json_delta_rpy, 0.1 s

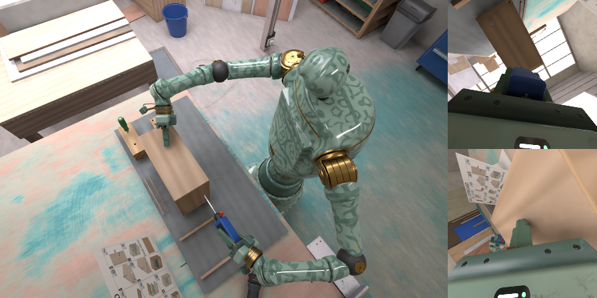R 617 -35 305, 10 71 -70, -9 -69 -72, 0. L 445 332 251, 57 -79 -24, 68 28 68, 42. Base. Camera 507 456 1183, -12 -43 -89, -98 18 4

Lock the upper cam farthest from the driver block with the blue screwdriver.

{"left": {"position": {"x": 0.6, "y": -3.6, "z": -0.5}, "rotation": {"roll": -1.3, "pitch": 3.3, "yaw": 0.5}, "grip": 0.29}, "base": {"forward": -0.1, "left": 0.2, "turn_left": 0.0}}
